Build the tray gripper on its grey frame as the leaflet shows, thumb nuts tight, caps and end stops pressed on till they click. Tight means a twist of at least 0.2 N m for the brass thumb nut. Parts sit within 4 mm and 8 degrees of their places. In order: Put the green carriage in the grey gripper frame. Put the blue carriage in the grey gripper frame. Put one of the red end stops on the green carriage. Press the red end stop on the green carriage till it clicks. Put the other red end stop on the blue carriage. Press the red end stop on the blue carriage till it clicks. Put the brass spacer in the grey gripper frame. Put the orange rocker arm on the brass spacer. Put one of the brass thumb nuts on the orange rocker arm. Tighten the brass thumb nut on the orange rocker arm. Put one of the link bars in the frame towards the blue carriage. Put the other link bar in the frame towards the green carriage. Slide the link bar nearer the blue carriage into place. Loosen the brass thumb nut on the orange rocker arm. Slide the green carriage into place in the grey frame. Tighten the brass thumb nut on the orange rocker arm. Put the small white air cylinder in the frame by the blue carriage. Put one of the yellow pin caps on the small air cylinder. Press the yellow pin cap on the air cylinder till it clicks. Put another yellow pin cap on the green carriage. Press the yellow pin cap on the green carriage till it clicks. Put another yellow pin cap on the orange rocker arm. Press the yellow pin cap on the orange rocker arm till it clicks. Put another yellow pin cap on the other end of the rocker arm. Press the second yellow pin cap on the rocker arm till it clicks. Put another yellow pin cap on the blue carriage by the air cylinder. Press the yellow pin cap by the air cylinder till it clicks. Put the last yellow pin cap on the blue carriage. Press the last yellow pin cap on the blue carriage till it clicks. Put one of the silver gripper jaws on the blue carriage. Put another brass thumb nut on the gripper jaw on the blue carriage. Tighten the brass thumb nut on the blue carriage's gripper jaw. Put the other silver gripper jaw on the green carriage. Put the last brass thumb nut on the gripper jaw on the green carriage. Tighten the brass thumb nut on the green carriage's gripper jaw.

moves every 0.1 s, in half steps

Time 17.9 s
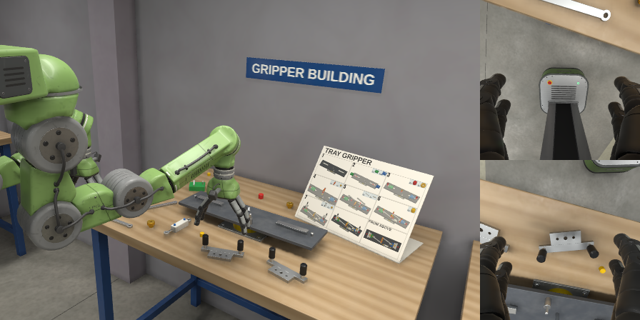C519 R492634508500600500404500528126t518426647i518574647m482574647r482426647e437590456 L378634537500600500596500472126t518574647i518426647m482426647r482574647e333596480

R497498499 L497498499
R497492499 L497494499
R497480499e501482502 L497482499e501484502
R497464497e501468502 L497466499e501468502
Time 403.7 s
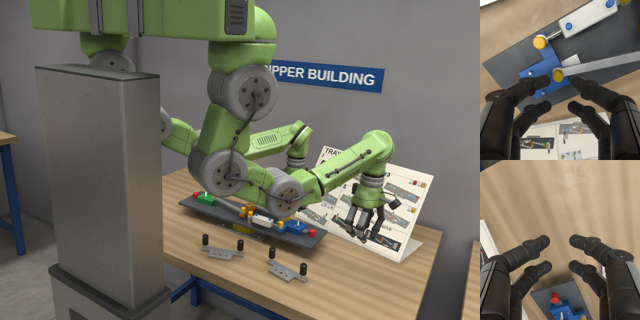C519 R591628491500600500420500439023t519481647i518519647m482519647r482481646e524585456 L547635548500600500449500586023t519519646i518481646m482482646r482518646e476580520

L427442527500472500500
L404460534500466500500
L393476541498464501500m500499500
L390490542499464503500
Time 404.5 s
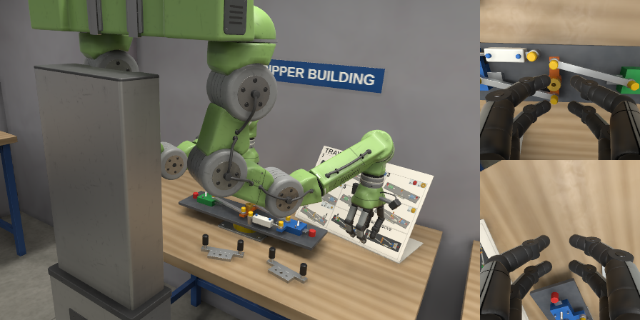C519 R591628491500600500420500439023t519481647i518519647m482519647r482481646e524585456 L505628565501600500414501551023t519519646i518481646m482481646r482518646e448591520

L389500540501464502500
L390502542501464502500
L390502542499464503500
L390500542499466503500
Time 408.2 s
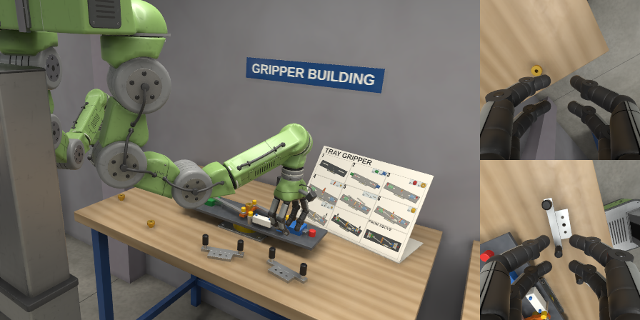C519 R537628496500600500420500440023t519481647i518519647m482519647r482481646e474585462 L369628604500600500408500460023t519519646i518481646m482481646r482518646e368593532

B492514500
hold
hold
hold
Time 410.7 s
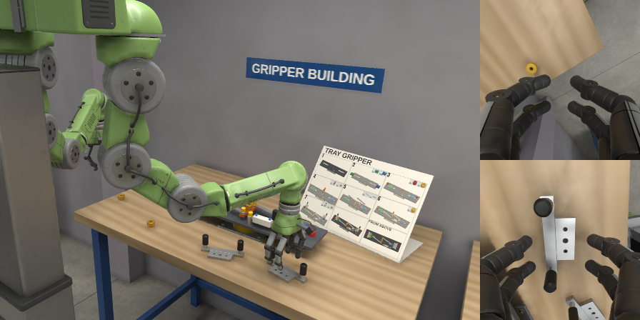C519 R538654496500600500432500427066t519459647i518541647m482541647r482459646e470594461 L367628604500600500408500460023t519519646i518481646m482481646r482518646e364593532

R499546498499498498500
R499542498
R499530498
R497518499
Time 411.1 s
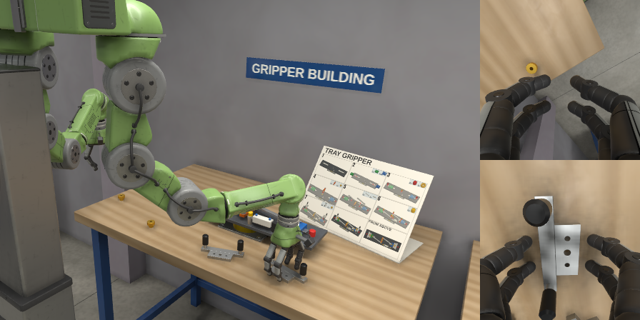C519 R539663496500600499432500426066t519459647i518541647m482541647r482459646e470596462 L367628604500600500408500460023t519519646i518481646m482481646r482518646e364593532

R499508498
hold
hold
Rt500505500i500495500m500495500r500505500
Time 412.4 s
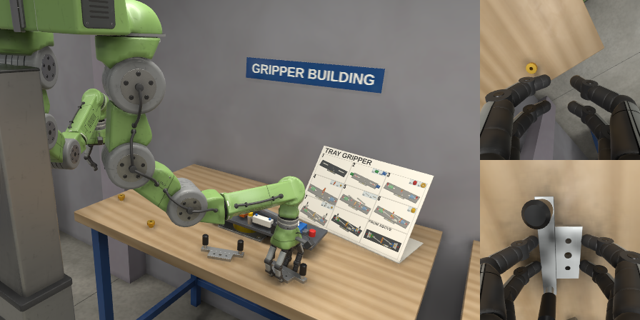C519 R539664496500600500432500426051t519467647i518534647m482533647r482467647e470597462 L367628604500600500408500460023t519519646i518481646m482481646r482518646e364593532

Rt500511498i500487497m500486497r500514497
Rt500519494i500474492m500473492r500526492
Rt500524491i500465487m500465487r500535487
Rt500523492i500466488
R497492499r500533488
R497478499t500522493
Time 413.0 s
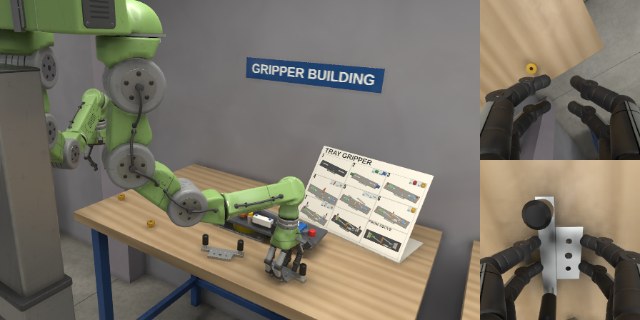C519 R538664496500600500432500426046t519470646i518532646m482531646r482470646e470597461 L367628604500600500408500460023t519519646i518481646m482481646r482518646e364593532

R500454500502506499500
R501430502500516500500
R504414509500532500500
R509408520500550500500
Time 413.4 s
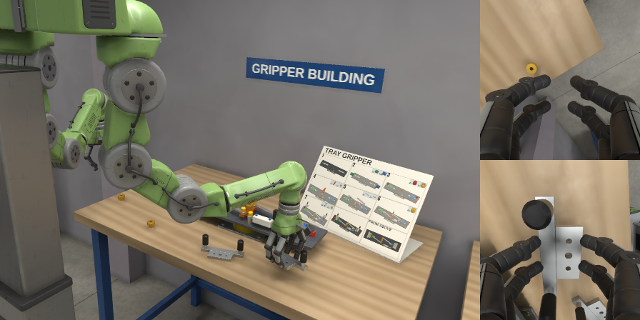C519 R539651497501600500424500435046t519470646i518532646m482531646r482470646e470594462 L367628604500600500408500460023t519519646i518481646m482481646r482518646e364593532

R516416539501562502500
R523430560501566502500
R530450576498568501500
R533470584498566501500
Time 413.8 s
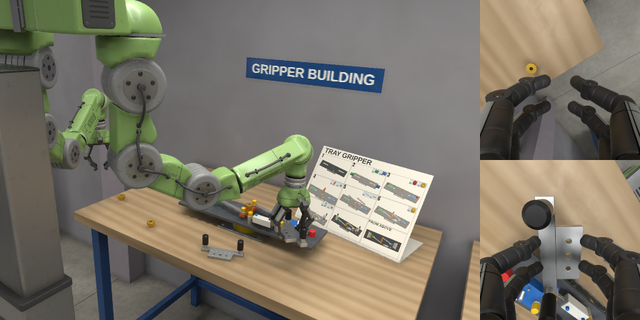C519 R544637509500600500402500478046t519470646i518532646m482531646r482470646e479588469 L367628604500600500408500460023t519519646i518481646m482481646r482518646e364593532

R535484587500566500500
R535492587502566499500
R532496586502564499500
R530500581502560499500
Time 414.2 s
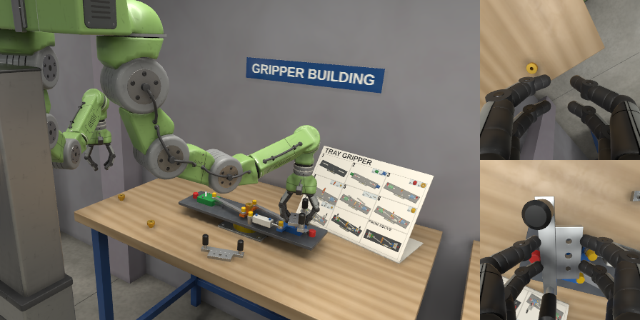C519 R551636528499600499404499527046t519470646i518532646m482531646r482470646e490582482 L367628604500600500408500460023t519519646i518481646m482481646r482518646e364593532

R525504565503550497500
R516510543503536497500
R507512521502522499500
R500504506
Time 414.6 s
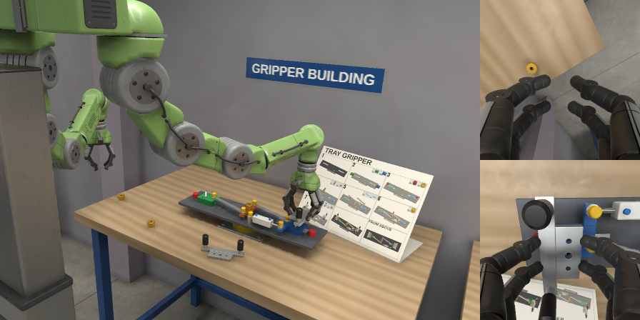C519 R555638539499600499415500553046t519470646i518532646m482531646r482470646e496576490 L367628604500600500408500460023t519519646i518481646m482481646r482518646e364593531

R499498498
hold
R498498496501500497500
hold
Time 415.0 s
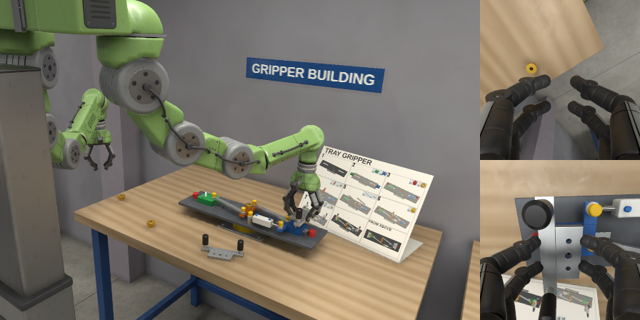C519 R556638539500600500416500554046t519470646i518532646m482531646r482470646e496577490 L367628604500600500408500460023t519519646i518481646m482481646r482518646e364593531

hold
R499512498500496500500
R501526497
R500528496500496500500
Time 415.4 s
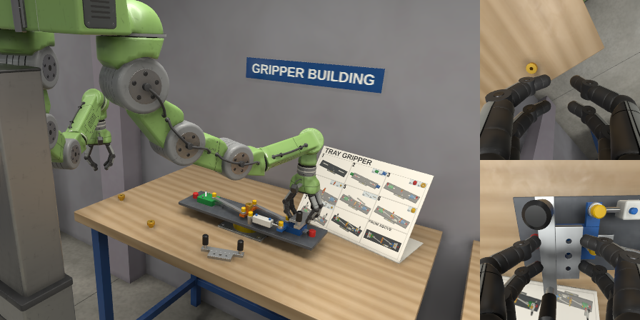C519 R556641539500600500415500552046t519470646i518532646m482531646r482470646e496577490 L367628604500600500408500460023t519519646i518481646m482481646r482518646e364593531

R499522498502498499500
R499518498
R498512496
R497506497
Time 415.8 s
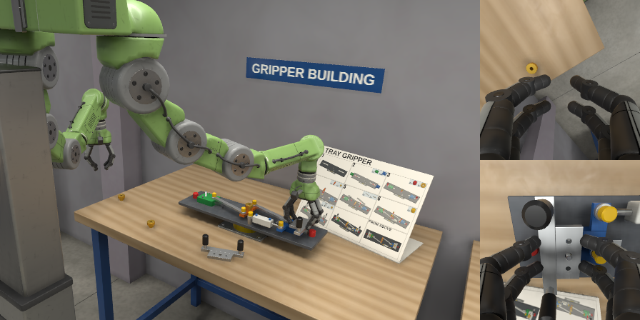C519 R556646539500600500414500551046t519470646i518532646m482531646r482470646e496578490 L367628604500600500408500460023t519519646i518481646m482481646r482518646e364593531

hold
hold
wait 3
R497494497
hold
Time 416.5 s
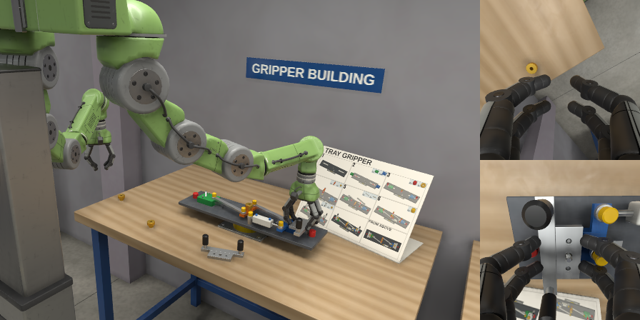C519 R556646538500600500414500551046t519470646i518532646m482531646r482470646e496578489 L367628604500600500408500460023t519519646i518481646m482481646r482518646e364593531

hold
hold
R497498499t500511498i500482496m500482496r500517496
Rt500501500i500499500m500499500r500501500
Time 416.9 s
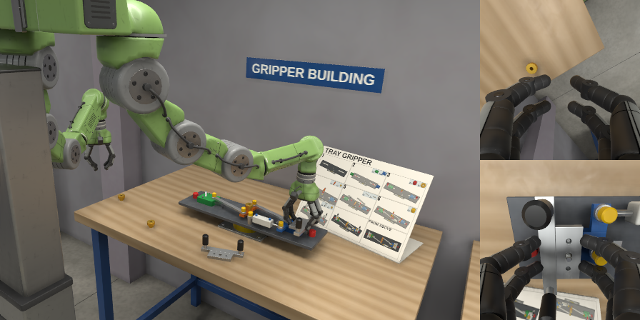C519 R556646538500600500414500551046t519470646i518532646m482531646r482469646e496578489 L367628604500600500408500460023t519519646i518481646m482481646r482518646e364593531

Rt500499500i500501500m500501500r500499500
Rt500499500i500502500m500502500r500499500
Rt500499500i500502500m500502500r500499500
Rt500498500i500502500m500502500r500498500
Rt500495500i500504500m500504500r500495500
Ri500503500m500503500
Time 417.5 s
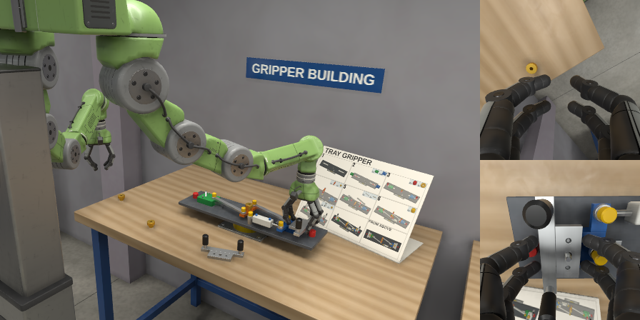C519 R556646539500600500414500551054t519466646i518536646m482535646r482465646e496578490 L367628604500600500408500460023t519519646i518481646m482481646r482518646e364593531

Rr500497500
hold
hold
hold
R493474499500492500500
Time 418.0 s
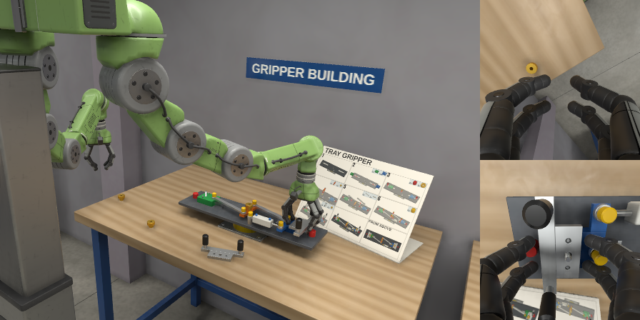C519 R556646538500600500414500551059t519463646i518538646m482537646r482463646e496578490 L367628604500600500408500460023t519519646i518481646m482481646r482518646e364593531

R483450501500482500500
R452444505500462500500
R419456508500444500500
R399470512500434500500
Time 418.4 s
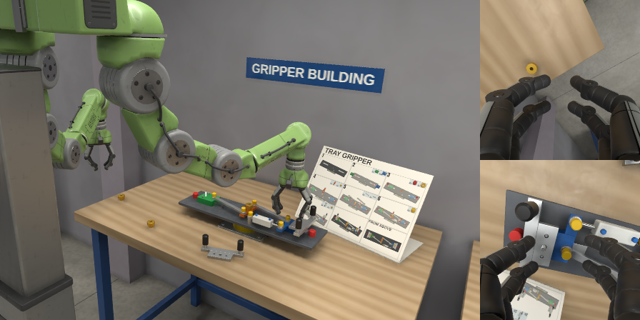C519 R544635540501600501402501521059t519463646i518538646m482537646r482463646e489581488 L367628604500600500408500460023t519519646i518481646m482481646r482518646e364593531

R391482515498432501500
R390494516498432501500
R391500515498432501500
R391500515499432503500
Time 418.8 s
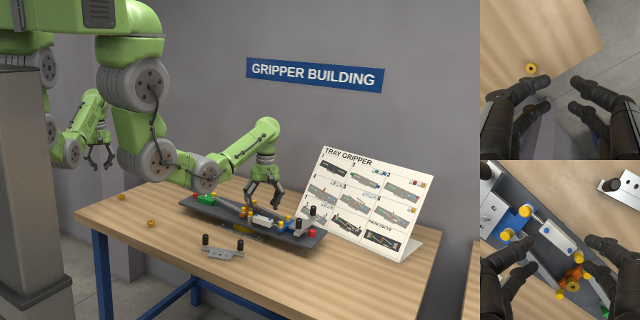C519 R521634544501600501404501471059t519463646i518538646m482537646r482463646e475587484 L367628604500600500408500460023t519519646i518481646m482481646r482518646e364593532

R391500514499430503500
R391500514499432503500
R391500514499432503500
R391500514498432501500
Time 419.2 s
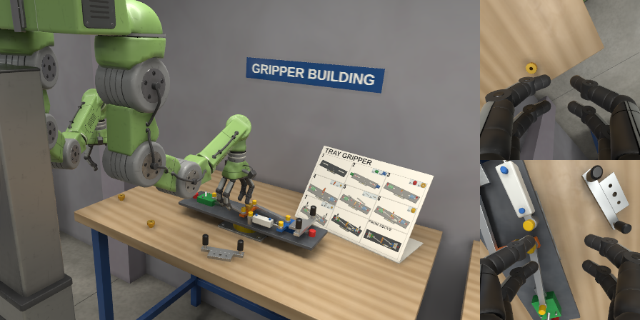C519 R497634547501600500430500428059t519463646i518538646m482537646r482463646e463589481 L367628604500600500408500460023t519519646i518481646m482481646r482518646e364593532

R391500515500432500500
R391500515501432502500
R393500515499432503500
R393498513499432503500
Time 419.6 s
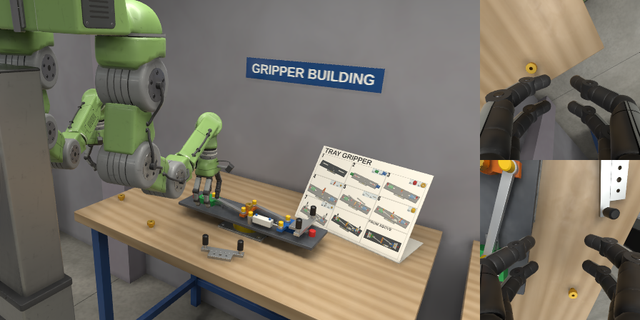C519 R474634551501600500475500403059t519463646i518538646m482537646r482463646e455589479 L367628604500600500408500460023t519519646i518481646m482481646r482518646e364593532

R394500512501434502500
R395500514501434502500
R395500514501434502500
R395504514501434502500
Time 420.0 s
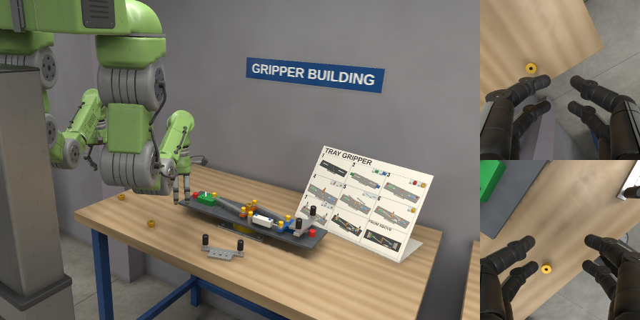C519 R451634555501600500525500403059t519463646i518538646m482537646r482463646e448588479 L367628604500600500408500460023t519519646i518481646m482481646r482518646e364593532

R395512514501434502500
R399524512501432502500
R405538512501434502500
R428558509501436502500
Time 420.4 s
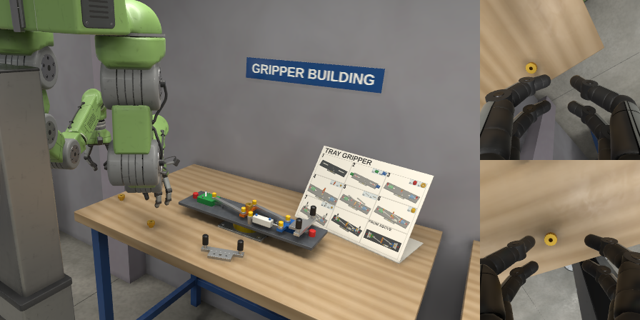C519 R429641558501600500568499427059t519463646i518538646m482537646r482463646e442588482 L367628604500600500408500460023t519519646i518481646m482481646r482518646e364593532

R452572505501442502500
R478566500501460502500
R496548500503480503500
R503526497
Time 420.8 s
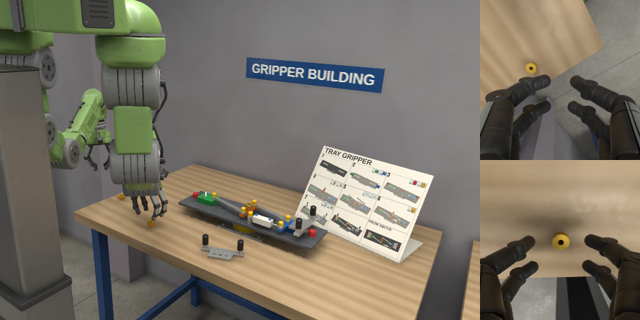C519 R425654559500600500585500447059t519463646i518538646m482537646r482463646e440591483 L367628604500600500408500460023t519519646i518481646m482481646r482518646e364593532

R503508497
R503500497500500500500
hold
hold
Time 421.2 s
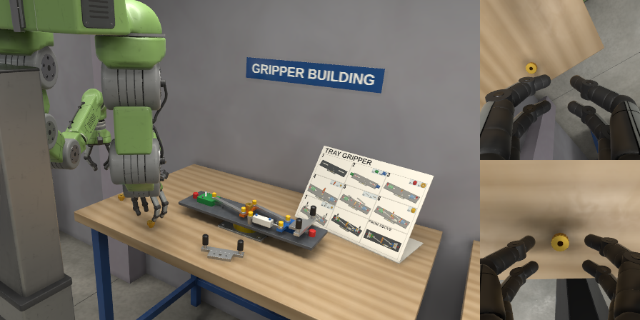C519 R425654559500600500585500447059t519463646i518538646m482537646r482463646e440591483 L367628604500600500408500460023t519519646i518481646m482481646r482518646e364593532

hold
hold
hold
R504500498
Re502490499
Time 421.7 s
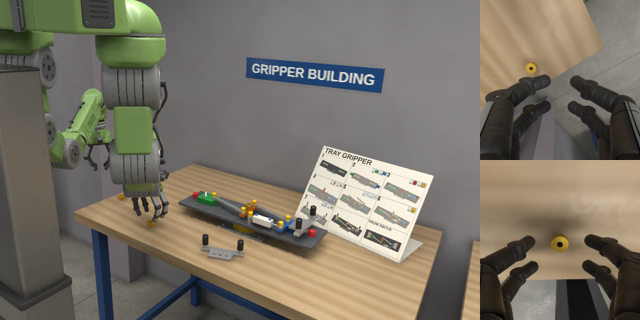C519 R426654559500600500585500447059t519463646i518538646m482537646r482463646e440591483 L367628604500600500408500460023t519519646i518481646m482481646r482518646e364593532

hold
hold
R501504497t500503500i500497500m500497500r500503500
R501510497t500508500i500492500m500492500r500508500
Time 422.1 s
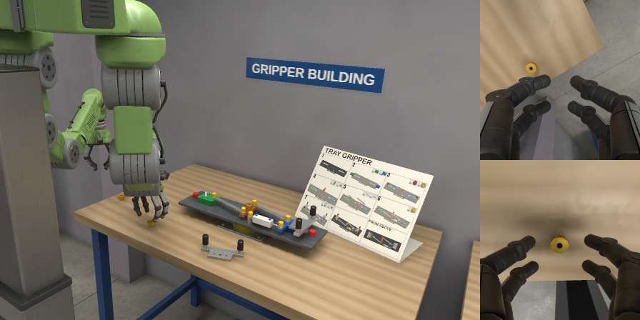C519 R426655559500600500585500447057t519464647i518537646m482536646r482464646e440591483 L367628604500600500408500460023t519519646i518481646m482481646r482518646e364593532

R501514497t500512500i500488500m500488500r500512500
R501514497t500512500i500488500m500488500r500512500
R501514497t500501500i500498500m500498500r500502500
R501512497t500507499i500490498m500490498r500510498
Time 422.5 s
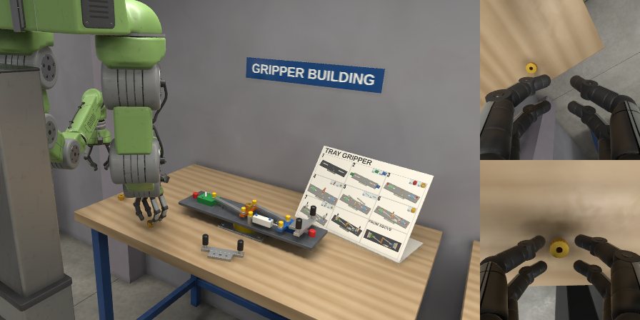C519 R426659559500600500585500447037t519474647i518527646m482526647r482474647e440592483 L367628604500600500408500460023t519519646i518481646m482481646r482518646e364593532

R501512497t500502500i500498500m500498500r500502500
R499514498t500504500i500496500m500496500r500504500
R499514498t500506498i500492498m500492498r500508498
R499512498t500514495i500479493m500480493r500520493
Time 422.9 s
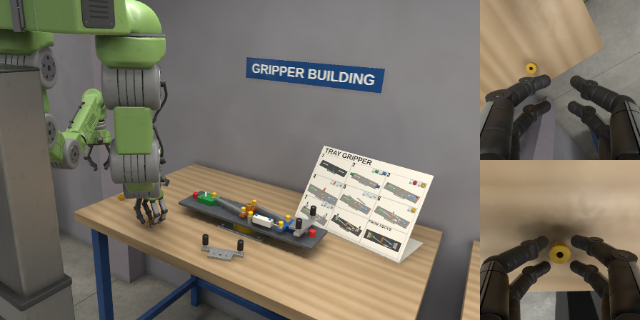C519 R426662559500600500585500447022t519481645i518519645m482518645r482482645e440592483 L367628604500600500408500460023t519519646i518481646m482481646r482518646e364593532

Rt500501500i500498500m500498500r500502500
Rt500495503i500506503m500507503r500493503
R501498497t500492503
Rr500494502
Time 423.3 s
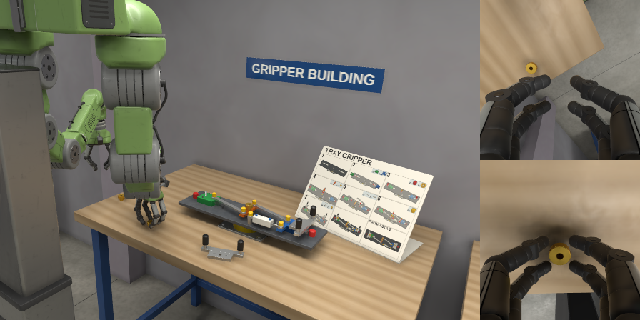C519 R426662559500600500585500447024t519480647i518520647m482520647r482480647e440593483 L367628604500600500408500460023t519519646i518481646m482481646r482518646e364593532

Rt500503500i500498500m500498500r500502500
Rt500505500i500495500m500495500r500505500
Rr500505500
Rt500505500i500495500m500495500r500505500
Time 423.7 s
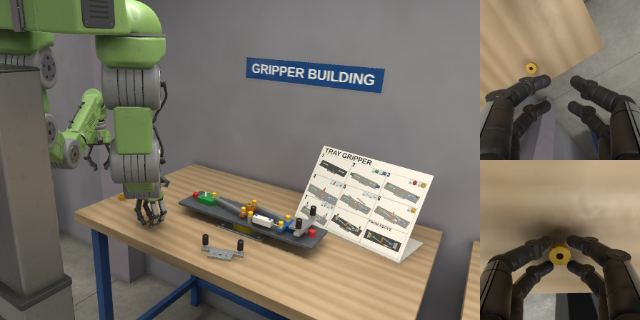C519 R426662559500600500585500447016t519484646i518516647m482516647r482484647e440593483 L367628604500600500408500460023t519519646i518481646m482481646r482518646e364593532

Rt500505500i500495500m500495500r500505500
Rt500505500i500495500m500495500r500505500
Rt500505500i500495500m500495500r500505500
Rt500505500i500495500m500495500r500505500
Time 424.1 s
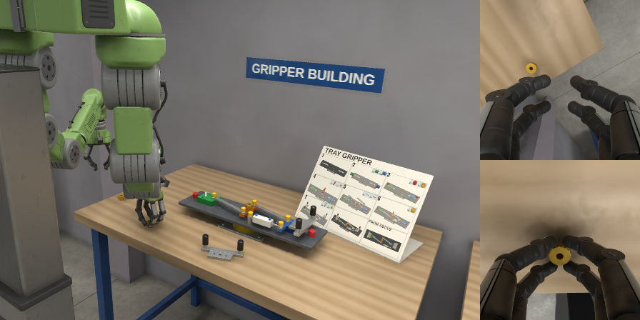C519 R426662559500600500585500447004t519490647i518510647m482511647r482489647e440593483 L367628604500600500408500460023t519519646i518481646m482481646r482518646e364593532

Rt500505500i500495500m500495500r500505500
Rt500505500i500495500m500495500r500505500
Rt500501499i500497499m500497499r500503499
Rt500504497i500492496m500492496r500507496
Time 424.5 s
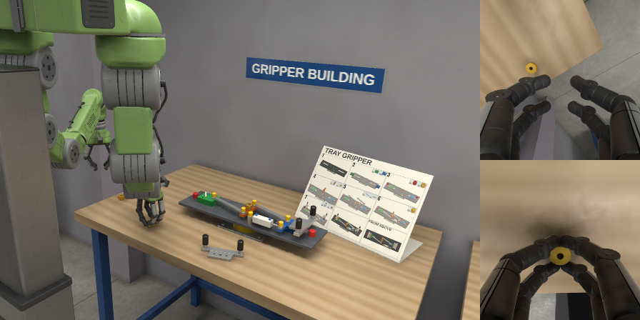C519 R426662559500600500585500447000t519493647i518507647m482508647r482492647e440593483 L367628604500600500408500460023t519519646i518481646m482481646r482518646e364593532

Rt500507496i500488494m500488494r500512494
Rt500509496i500488494m500487494r500512494
R501496497i500488494m500488494r500512494
R501484497
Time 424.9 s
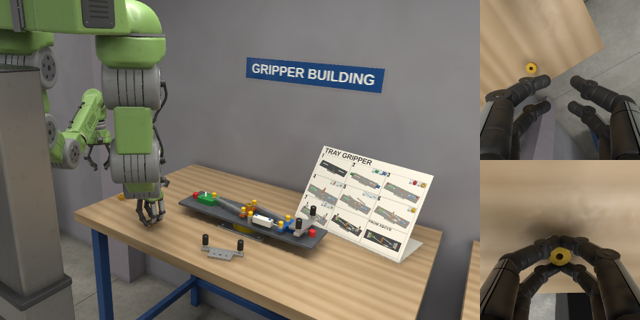C519 R426662559500600500585500447000t519494646i518506646m482506646r482494646e440593483 L367628604500600500408500460023t519519646i518481646m482481646r482518646e364593532

R501466497i500488494
R503440497
R511418495
R532412493
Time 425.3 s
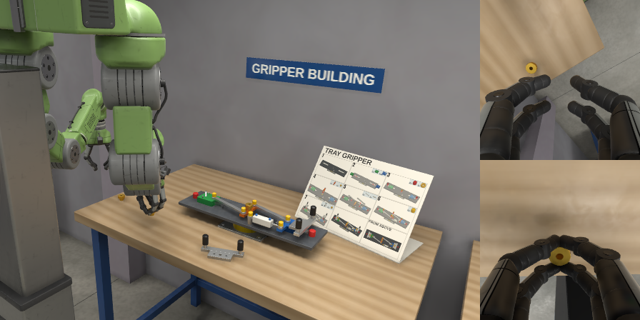C519 R427648559500600501585500447000t519494646i518506646m482506646r482494646e440590482 L367628604500600500408500460023t519519646i518481646m482481646r482518646e364593532

R554414490
R579434486
R595454484
R605476482
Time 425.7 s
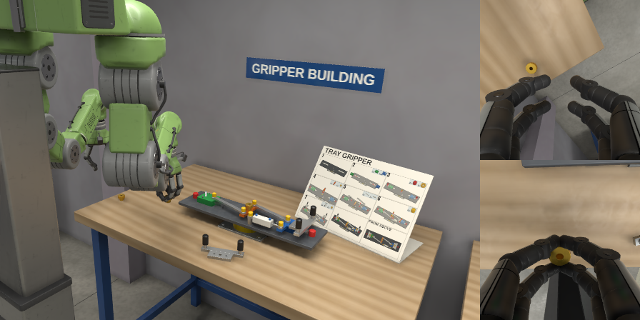C519 R445636556500600501585501447000t519494646i518506646m482506646r482494646e445586480 L367628604500600500408500460023t519519646i518481646m482481646r482518646e364593532

R610488482
R611496481
R610498482
R609500480
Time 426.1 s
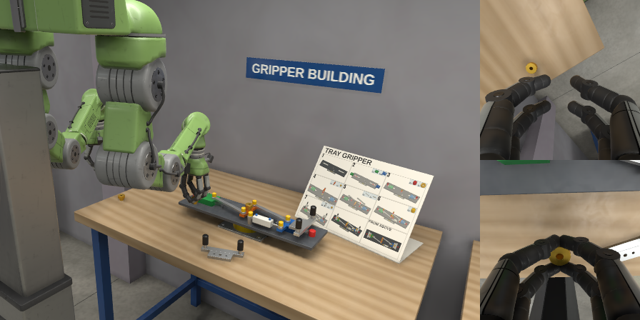C519 R468635553499600500585500447000t519494646i518506646m482506646r482494646e452584478 L367628604500600500408500460023t519519646i518481646m482481646r482518646e364593532

R609498480
R608498483
R608498483
R608498483
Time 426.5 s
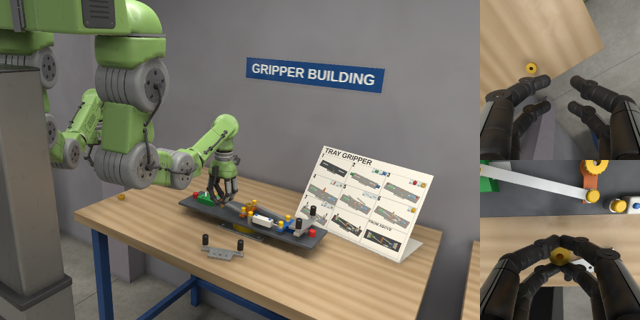C519 R492635549499600500585500447000t519494646i518506646m482506646r482494646e459582479 L367628604500600500408500460023t519519646i518481646m482481646r482518646e364593532

R610498482
R609498480
R607498481
R608498483
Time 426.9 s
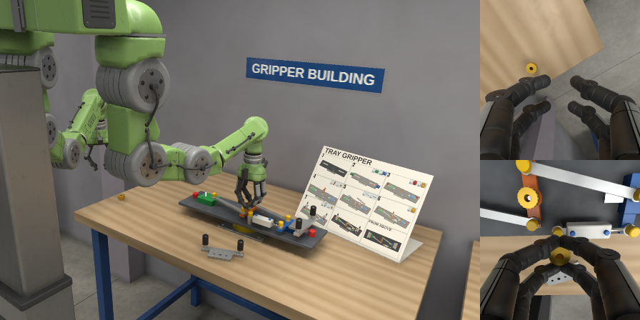C519 R516635546499600500585500447000t519494646i518506646m482506646r482494646e469579483 L367628604500600500408500460023t519519646i518481646m482481646r482518646e364593532

R608498483
R608498483
R605498482
R603496482
